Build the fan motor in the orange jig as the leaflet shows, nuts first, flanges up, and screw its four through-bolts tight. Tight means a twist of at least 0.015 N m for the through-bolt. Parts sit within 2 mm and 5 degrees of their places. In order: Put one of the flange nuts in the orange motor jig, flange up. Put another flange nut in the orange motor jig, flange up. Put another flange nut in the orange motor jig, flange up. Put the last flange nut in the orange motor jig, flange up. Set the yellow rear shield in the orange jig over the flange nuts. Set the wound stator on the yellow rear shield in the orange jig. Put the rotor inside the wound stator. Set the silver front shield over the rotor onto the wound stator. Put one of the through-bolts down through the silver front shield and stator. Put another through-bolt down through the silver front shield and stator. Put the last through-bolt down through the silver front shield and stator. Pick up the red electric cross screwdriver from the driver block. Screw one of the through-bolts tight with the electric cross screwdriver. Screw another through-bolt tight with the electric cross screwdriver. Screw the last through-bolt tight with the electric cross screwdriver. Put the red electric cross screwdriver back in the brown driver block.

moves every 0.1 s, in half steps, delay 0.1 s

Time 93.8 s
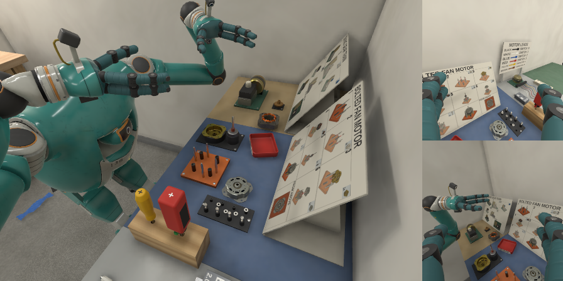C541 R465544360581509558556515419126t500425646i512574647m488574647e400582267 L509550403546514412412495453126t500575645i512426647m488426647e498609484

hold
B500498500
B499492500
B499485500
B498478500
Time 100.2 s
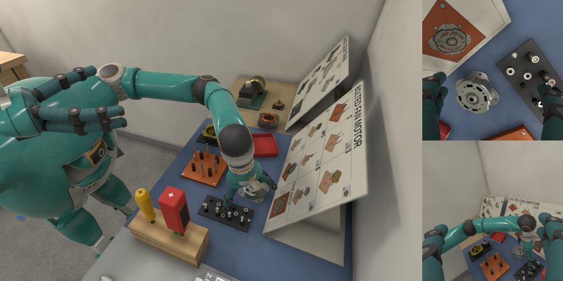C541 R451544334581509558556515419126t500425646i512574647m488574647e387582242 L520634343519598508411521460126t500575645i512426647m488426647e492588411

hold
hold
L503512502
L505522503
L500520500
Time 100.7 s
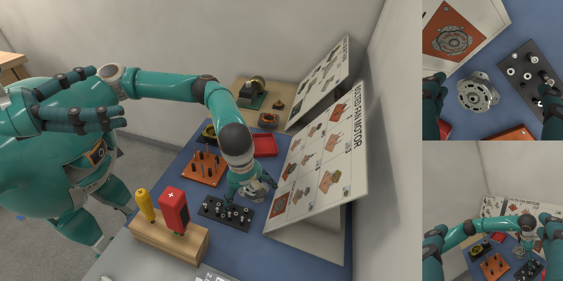C541 R451544334581509558556515419126t500425646i512574647m488574647e387582242 L520636344519598508411521460126t500575645i512426647m488426647e492589411

L492510495
L486504489
L486498489
L493486496
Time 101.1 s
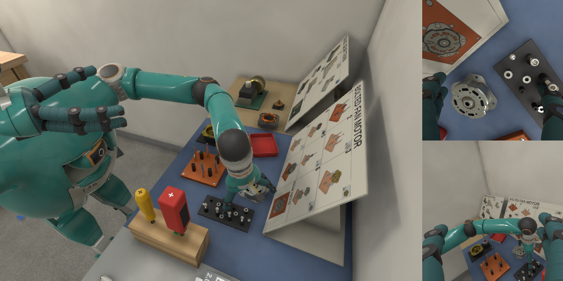C541 R451544334581509558556515419126t500425646i512574647m488574647e387582242 L519638343519598508411521460126t500575645i512426647m488426647e492590410

L502476501
L505480503
hold
hold
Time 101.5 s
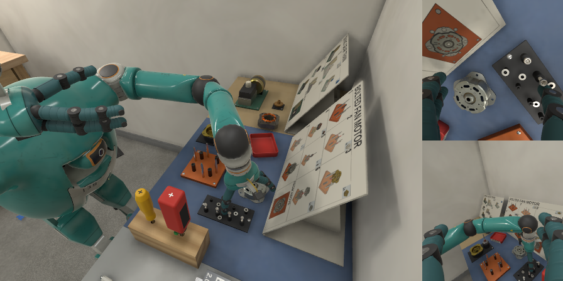C541 R451544334581509558556515419126t500425646i512574647m488574647e387582242 L519634342519598508411521460126t500575645i512426647m488426647e492588410

hold
L501474506500496500500
L502452513502490497500e501454506
L504462524506472490500e500438504
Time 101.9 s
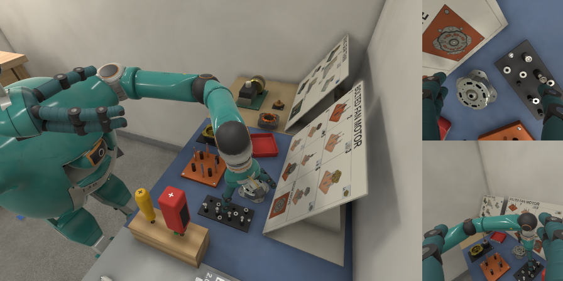C541 R451544334581509558556515419126t500425646i512574647m488574647e387582242 L519631343519598509412521458126t500575645i512426647m488426647e492587410

L505492529510456485500e498454496
L506520520507466488500e498478496
L502534508e500500496
L501524503
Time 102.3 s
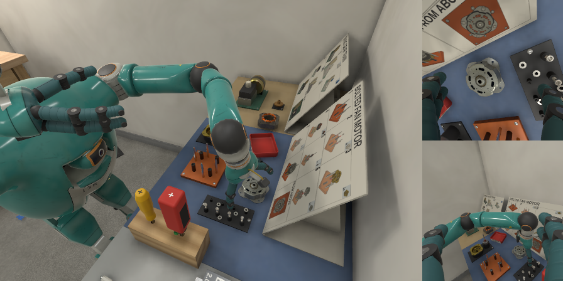C541 R451544334581509558556515419126t500425646i512574647m488574647e387582242 L520632348524595519426531441126t500575645i512426647m488426647e492578410

L500508500
hold
hold
L501514498502500501500
L502524497
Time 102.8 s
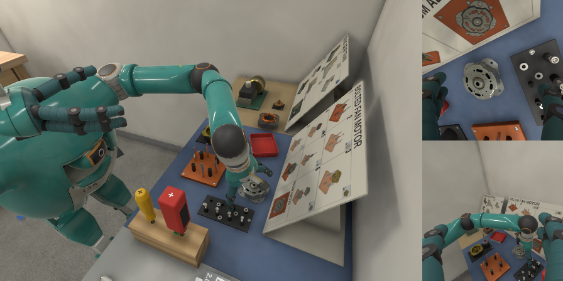C541 R451544334581509558556515419126t500425646i512574647m488574647e387582242 L520633348524595519426531441126t500575645i512426647m488426647e492579410

L508520495
L515506495
L513492501
L512482507
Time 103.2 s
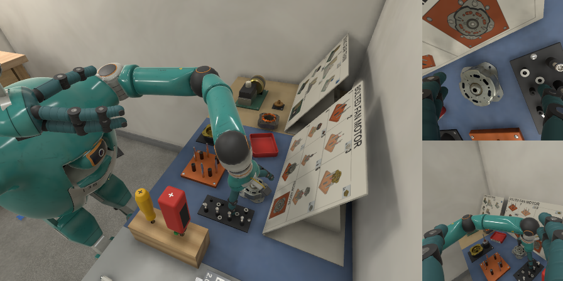C541 R451544334581509558556515419126t500425646i512574647m488574647e387582242 L522636347524595520425531441126t500575645i512426647m488426647e491580409

L517482511
L522488514
L515496510
hold
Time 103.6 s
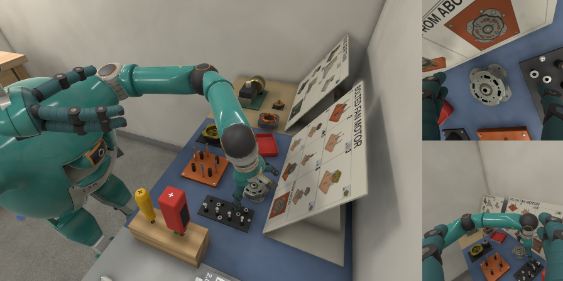C541 R451544334581509558556515419126t500425646i512574647m488574647e387582242 L525633349524595520425531441126t500575645i512426647m488426647e491578410

hold
hold
L505496503494498506500
L508494505490496513500
L508504505490496513500
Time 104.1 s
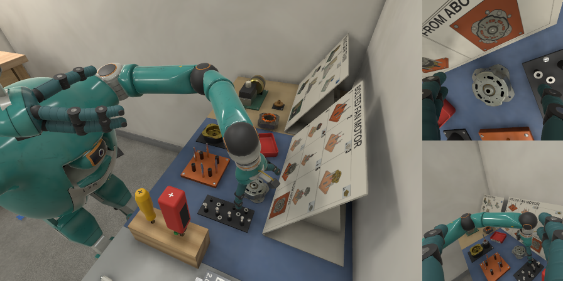C541 R451544334581509558556515419126t500425646i512574647m488574647e387582242 L526632350522596518425529440126t500575645i512426647m488426647e492578411

L505516503493498507500
L502514501
hold
L500500500
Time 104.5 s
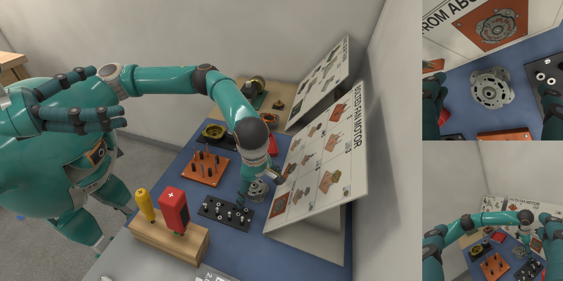C541 R451544334581509558556515419126t500425646i512574647m488574647e387582242 L527634350516598513425521438126t500575645i512426647m488426647e492580413

hold
L500502500
L499514497
L499524494499498502500
L496520488
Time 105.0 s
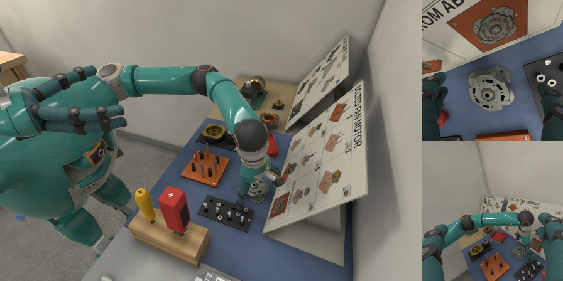C541 R451544334581509558556515419126t500425646i512574647m488574647e387582242 L527637350516598513425521437126t500575645i512426647m488426647e492581412

L491506480
L489500476
L489496479
L491486492
